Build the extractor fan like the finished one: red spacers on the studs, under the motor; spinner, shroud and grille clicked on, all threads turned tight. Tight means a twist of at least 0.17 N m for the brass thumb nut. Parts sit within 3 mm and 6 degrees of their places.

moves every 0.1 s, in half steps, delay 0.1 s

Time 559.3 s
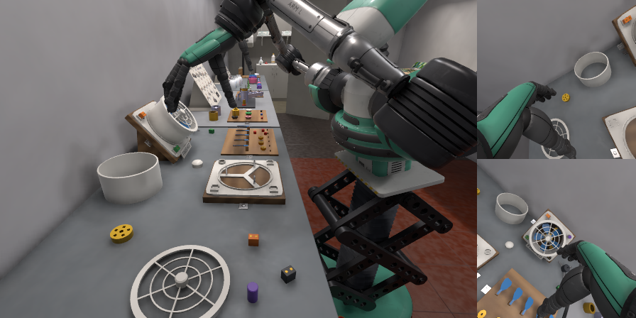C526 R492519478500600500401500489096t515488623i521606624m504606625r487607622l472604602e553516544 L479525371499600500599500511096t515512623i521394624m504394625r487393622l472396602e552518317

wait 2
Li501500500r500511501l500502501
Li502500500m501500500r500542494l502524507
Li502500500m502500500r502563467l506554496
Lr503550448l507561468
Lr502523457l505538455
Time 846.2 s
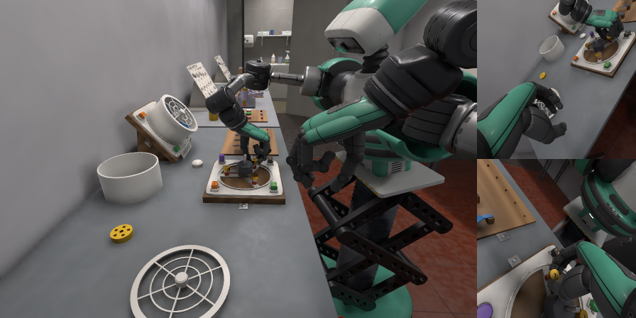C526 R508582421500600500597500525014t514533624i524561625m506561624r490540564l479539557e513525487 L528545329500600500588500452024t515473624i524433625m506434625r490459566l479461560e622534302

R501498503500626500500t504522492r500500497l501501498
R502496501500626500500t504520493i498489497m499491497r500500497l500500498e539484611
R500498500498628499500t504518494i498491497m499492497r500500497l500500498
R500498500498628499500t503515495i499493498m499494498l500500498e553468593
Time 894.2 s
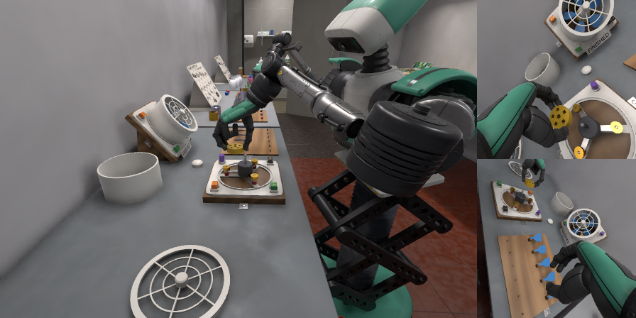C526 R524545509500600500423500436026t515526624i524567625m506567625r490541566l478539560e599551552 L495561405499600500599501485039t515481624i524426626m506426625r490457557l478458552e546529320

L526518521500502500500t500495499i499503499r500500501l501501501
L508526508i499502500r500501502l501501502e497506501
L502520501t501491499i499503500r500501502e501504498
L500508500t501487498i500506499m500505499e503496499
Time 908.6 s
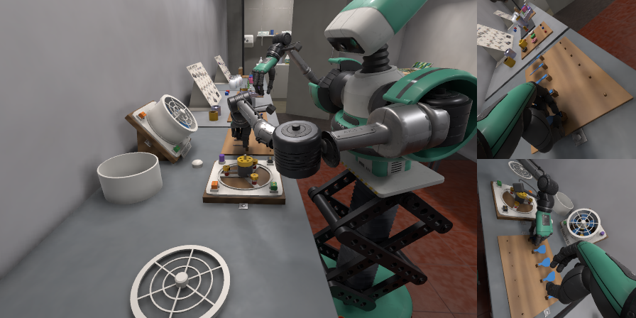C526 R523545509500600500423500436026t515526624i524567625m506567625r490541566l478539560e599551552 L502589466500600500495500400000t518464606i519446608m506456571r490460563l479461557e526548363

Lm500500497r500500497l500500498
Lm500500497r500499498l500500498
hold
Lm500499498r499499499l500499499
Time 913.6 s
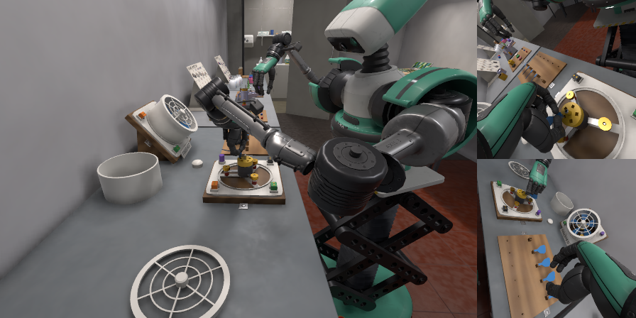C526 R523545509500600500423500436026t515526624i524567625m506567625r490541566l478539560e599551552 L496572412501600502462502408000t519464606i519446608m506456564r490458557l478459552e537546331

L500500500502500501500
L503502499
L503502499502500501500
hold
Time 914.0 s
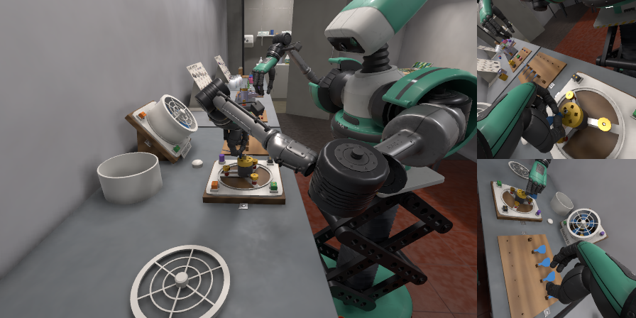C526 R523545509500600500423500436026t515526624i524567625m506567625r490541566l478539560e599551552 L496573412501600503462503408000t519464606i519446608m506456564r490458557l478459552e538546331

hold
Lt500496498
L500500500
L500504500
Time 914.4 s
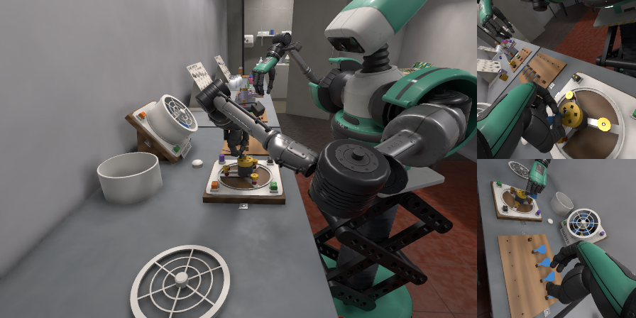C526 R523545509500600500423500436026t515526624i524567625m506567625r490541566l478539560e599551552 L496573412501600503462503408000t518464606i519446608m506456564r490458557l478459552e538546331

L500506500
L500508500
L500506500
hold
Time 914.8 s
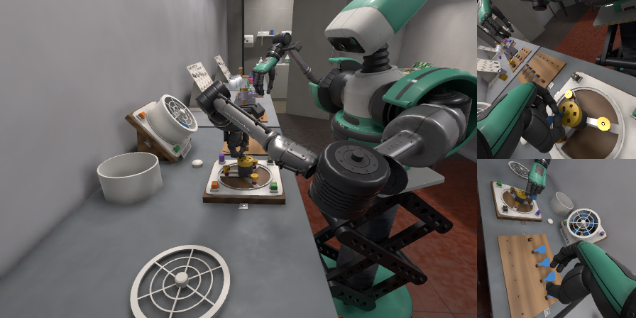C526 R524545509500600500423500436026t515526624i524567625m506567625r490541566l478539560e599551552 L496574412501600503462503408000t518464606i519446608m506456564r490458557l478459552e538547331

hold
hold
L500504500
L500508500
L500510500
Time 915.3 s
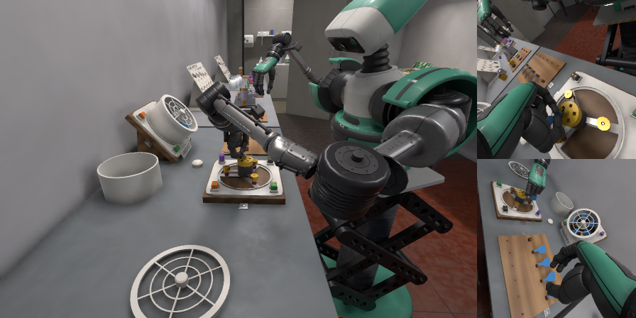C526 R524545509500600500423500436026t515526624i524567625m506567625r490541566l478539560e599551552 L496574412501600503462503408000t518464606i519446608m506456564r490458557l478459552e538547331

L500508500t500497499i500503498
Lt500499500i500501500
L501502498t500501500i500499500
Lt500502500i500498500
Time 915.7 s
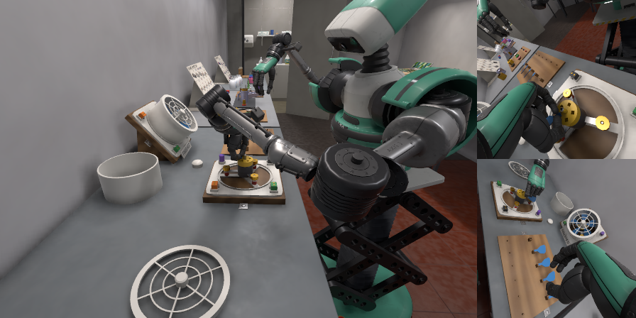C526 R524545509500600500423500436026t515526624i524567625m506567625r490541566l478539560e599551552 L496576412501600503462503408000t518465606i519446608m506456564r490458557l478459552e538548331

Lt500503500i500497500
Lt500503500i500497500
Lt500503500i500497500
Li500497500
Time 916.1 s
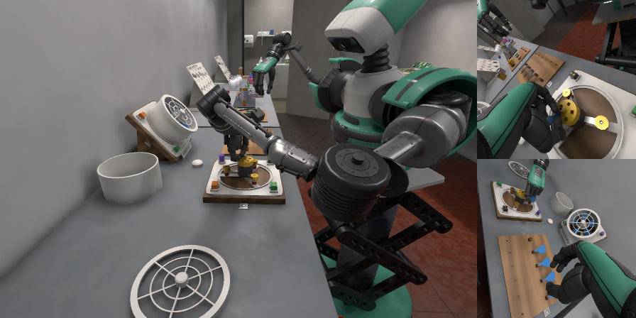C526 R524545509500600500423500436026t515526624i524567625m506567625r490541566l478539560e599551552 L496576412501600503462503408002t518467606i519443608m506456564r490458557l478459552e538548330

hold
hold
Li500500501
Li500501500
hold
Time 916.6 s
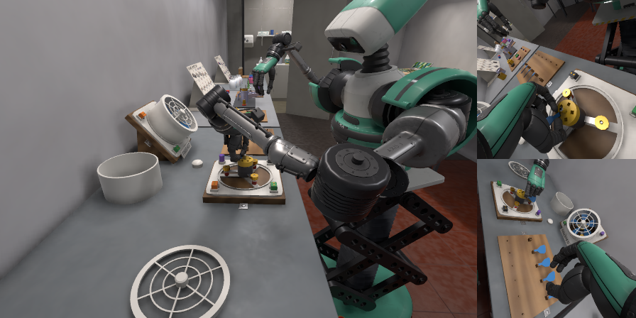C526 R524545509500600500423500436026t515526624i524567625m506567625r490541566l478539560e599551552 L496576412501600503462503408006t518469606i519441608m506456564r490458557l478459552e538548330

L500496500t500499500
L500494500t500498500
L499494502i499498500m500501502r500500502l500500502
Lm500501505
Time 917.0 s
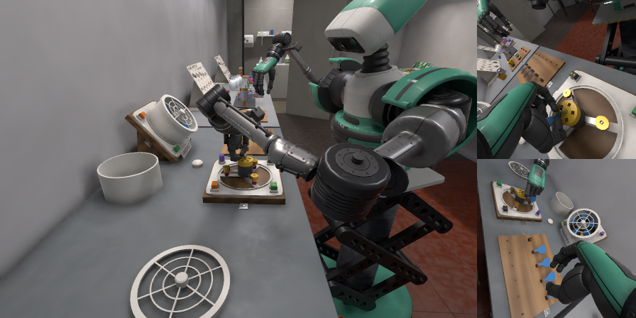C526 R523545509500600500423500436026t515526624i524567625m506567625r490541566l478539560e599551552 L496575412501600503462503408004t518468606i519442608m506456564r490458557l478459552e538548331

L502498501m500501507r500501506l501502505
Lm500500506l500501503
L500496500m500500505r500500503l500500503
L500480500m500500502r500500502l500500502
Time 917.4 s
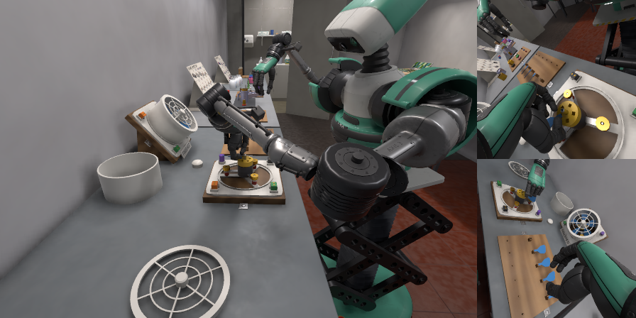C526 R523545509500600500423500436026t515526624i524567625m506567625r490541566l478539560e599551552 L496575412501600503462503408004t518467606i518440608m506457571r490459563l478461556e538548331

L501462507m500500502r500500502
L503464536500494500500
L507478568498490499500l501500501e478482532
L508496590498488499500r500501501l501500501e474486543
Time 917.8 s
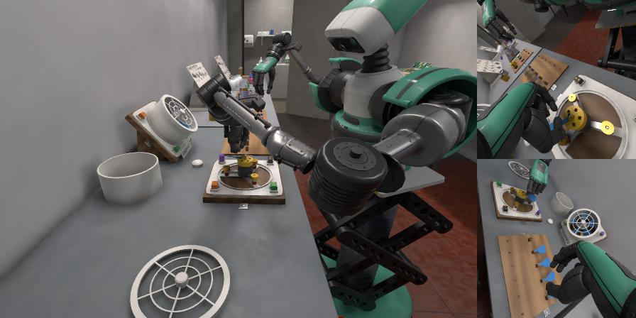C526 R524545509500600500423500436026t515526624i524567625m506567625r490541566l478539560e599551552 L496569414500600503463503407004t518467606i518439608m506457574r490459565l478461558e537545332

L509506599499486502500
L510514601499484502500
L510512601499486502500
L510512601500486500500
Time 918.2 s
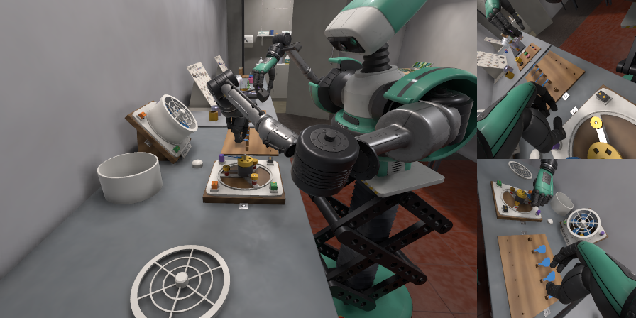C526 R523545509500600500423500436026t515526624i524567625m506567625r490541566l478539560e599550552 L498570434500600502472502404004t518467606i518439608m506457574r490460566l479461559e531544343

L509512603500486500500e479490567
L509514603500484500500
L510512601499484502500
L510512601499484502500
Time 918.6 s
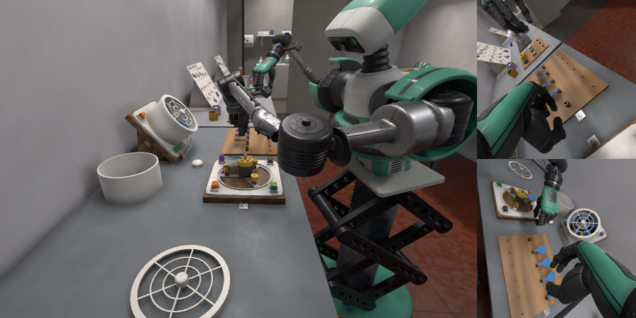C526 R523545509500600500423500436026t515526624i524567625m506567625r490541566l478539560e599550552 L500573455501600501482501402004t518467606i518439608m506457574r490460566l479461559e526542357

L509514599499486502500e492484577
L507520587500488500500e496474568
L506524570500490500500e500468552
L503530540e501476529
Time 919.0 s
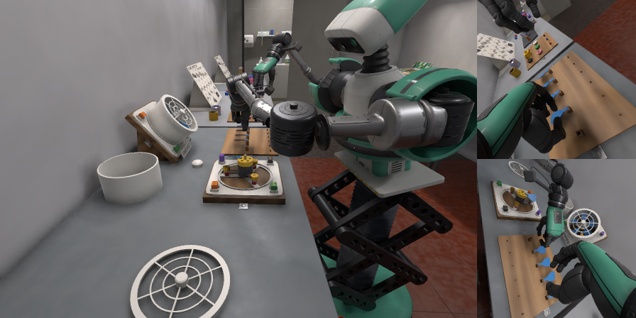C526 R524545509500600500423500436026t515526624i524567625m506567625r490541566l478539560e599551552 L502576475501600500492500400004t518467606i518439608m506457574r490460566l479461559e525539373

L501534513501496503500e501494507
L497524501e500506500
L500508500502500501500e500504500
hold
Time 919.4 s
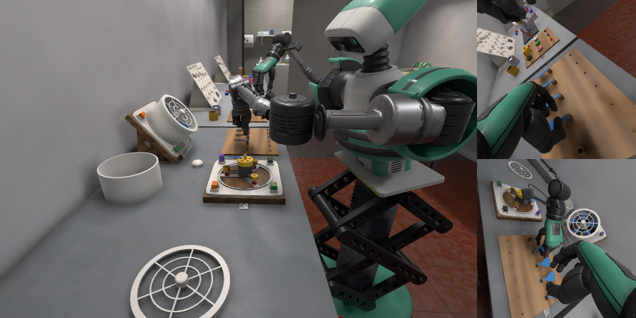C526 R523545509500600500423500436026t515526624i524567625m506567625r490541566l478539560e599550552 L502582481500600500495500400004t518467606i518439608m506457574r490460566l479461559e525536377

hold
L501514498
L503530499
L503536499
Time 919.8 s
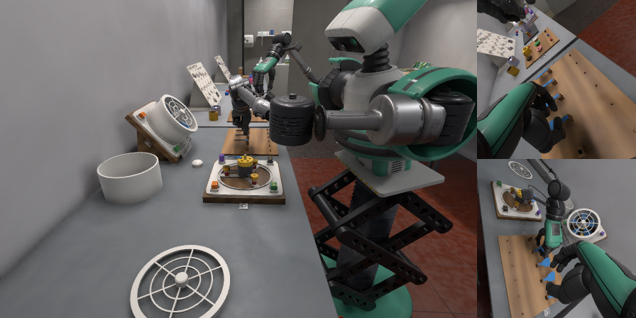C526 R524545509500600500423500436026t515526624i524567625m506567625r490541566l478539560e599550552 L503583481500600500495500400004t518467606i518439608m506457574r490460566l479461559e525537377

L502532501
L500518500
L500506500
L500500500
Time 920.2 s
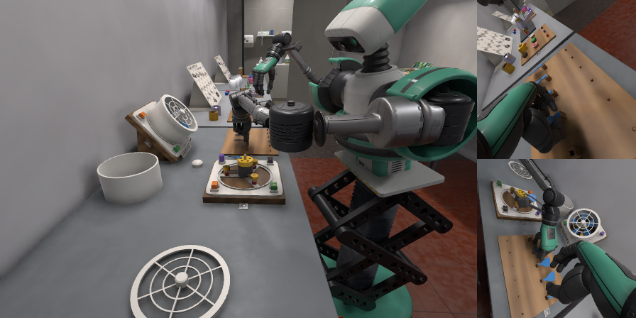C526 R523545509500600500423500436026t515526624i524567625m506567625r490541566l478539560e599550552 L503589481500600500495500400004t518467606i518439608m506457574r490460566l479461559e525540377

hold
Lt500498500i500503500
Lt499495500i500505500
L502500501i500505500
Li501505500
Lt500502500i500501499
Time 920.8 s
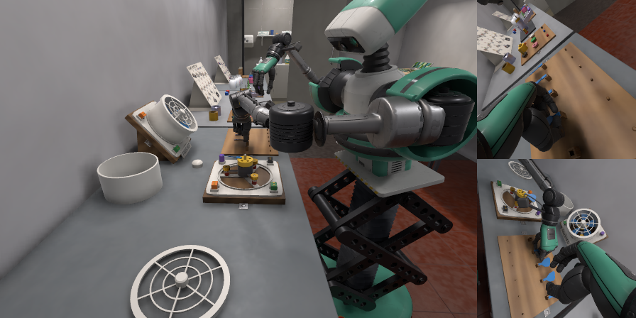C526 R524545509500600500423500436026t515526624i524567625m506567625r490541566l478539560e599550552 L503589481500600500495500400000t517464606i518443608m506457574r490460566l479461559e525540377

Lt501499498i501503497m500500498r500500498l500500499
Lt501498498i500503497m500500497r500500497l500500497
Li501504499m500500497r500500497
Lm500500497r500500497l501500498
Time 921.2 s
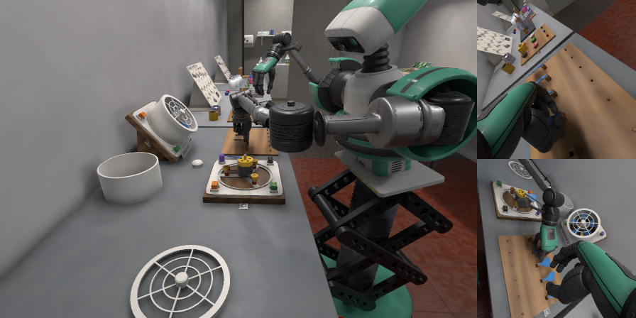C526 R523545509500600500423500436026t515526624i524567625m506567625r490541566l478539560e599550552 L503589481500600500495500400000t517464606i519445607m506457573r490460564l479461558e525540377

Lt501497499m500500497r500500497l501499498
Lm500500497r500500497l501499498
Li500503498m500500497r500500497l500500498
Lm500500497r500499498l500500498
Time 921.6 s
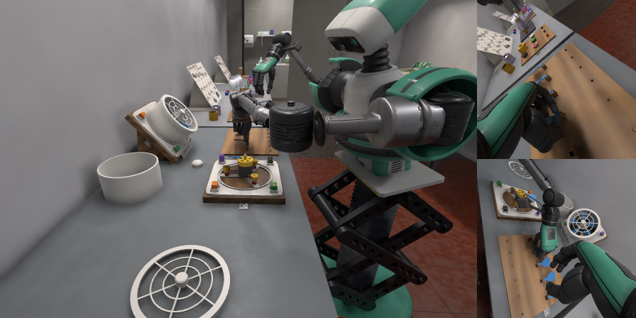C526 R524545509500600500423500436026t515526624i524567625m506567625r490541566l478539560e599550552 L503589481500600500495500400000t518464606i519446608m506457569r490460561l479460555e525540377

hold
Lm500499498r500499499l500499499
hold
Lr499499499l500499499
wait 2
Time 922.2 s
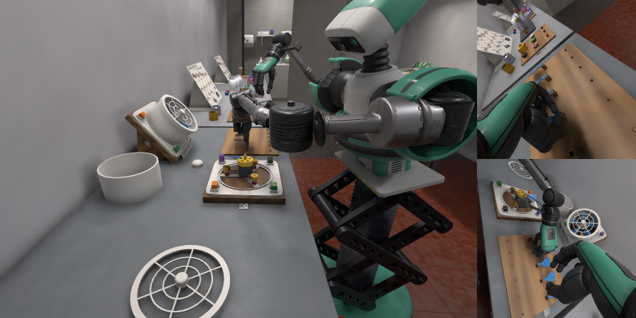C526 R524545509500600500423500436026t515526624i524567625m506567625r490541566l478539560e599550552 L503589481500600500495500400000t518464606i519445607m507456565r490458558l478459552e525540377

hold
L500498500
L500496500
L500494500
L501490498
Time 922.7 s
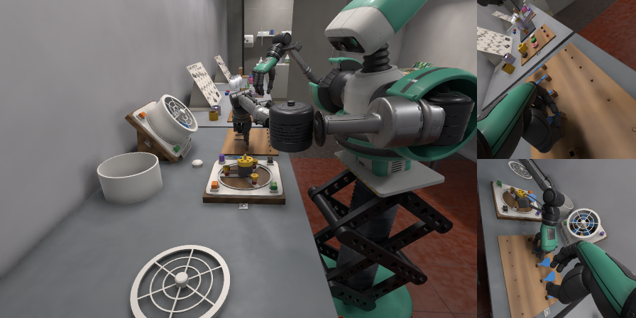C526 R523545509500600500423500436026t515526624i524567625m506567625r490541566l478539560e599550552 L503589481500600500495500400000t518464606i519445607m507456565r490458558l478459552e525540377

L501486498
L500484500
L500482500
L500482500
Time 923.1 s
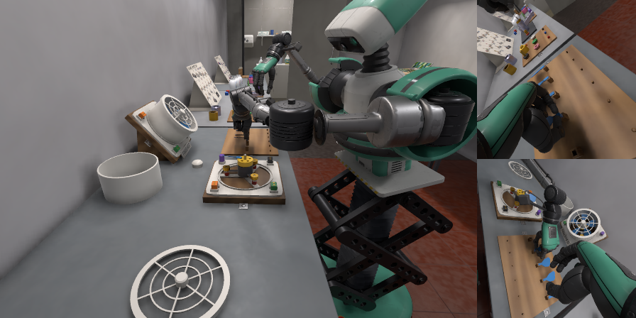C526 R524545509500600500423500436026t515526624i524567625m506567625r490541566l478539560e599550552 L503586481500600500495500400000t518464606i519445607m507456565r490458558l478459552e525539377

L500482500
L500482500
L500480500
L500482500e499486502
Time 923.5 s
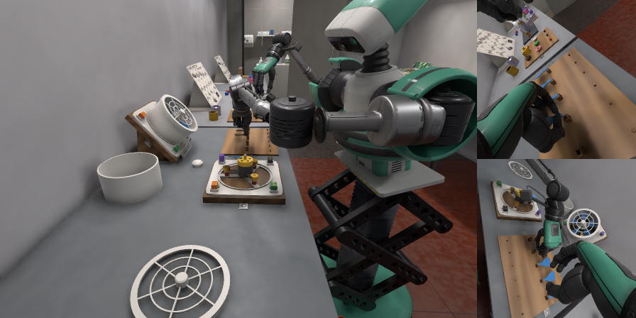C526 R523545509500600500423500436026t515526624i524567625m506567625r490541566l478539560e599550552 L503582481500600500495500400000t518464606i519445607m507456565r490458558l478459552e525538377

hold
hold
Lt500496498i501504498r500499499
hold
